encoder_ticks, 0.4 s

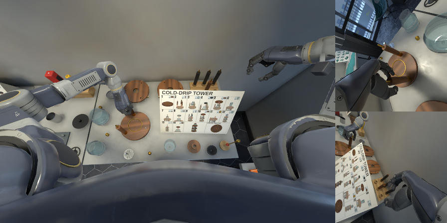R joints 83 59 -48 103 87 -100 -31, 402 -369 392, 4 3 -100, 77 64 5, 33, tips 15 23 125, 24 71 125, 6 71 125, -10 40 66, -22 39 59. L joints 45 69 -104 75 98 -89 -156, 413 207 136, 16 -26 -95, 99 -1 16, 31, tips 15 -24 124, 24 -70 125, 6 -70 125, -10 -40 66, -21 -39 59. Torso joints 709. Base. Head -3 66. Camera 94 -4 767, 41 -2 -91, -5 -100 0
2990,2724,1502,3218,3033,911,1693,33,15,23,125,24,71,125,6,71,125,-10,40,66,-22,39,59,2564,2830,866,2897,3159,1032,269,31,15,-24,124,24,-70,125,6,-70,125,-10,-40,66,-21,-39,59,709,0,0,2048,2015,2798

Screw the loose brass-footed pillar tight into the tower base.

2990,2725,1502,3219,3034,911,1695,33,14,22,125,24,71,125,6,70,125,-10,40,65,-21,39,59,2810,2720,900,2962,3231,1174,421,31,15,-24,125,24,-70,125,6,-70,125,-10,-40,66,-21,-39,60,708,0,0,2048,2015,2797
